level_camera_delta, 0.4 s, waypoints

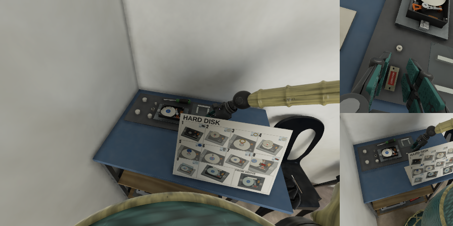R 214 641 556, -54 83 15, 26 0 97, 31. Base. Head -8 46. Camera 702, 0 72 70, 100 0 0

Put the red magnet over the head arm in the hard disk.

R500513500500502500500 B500500501
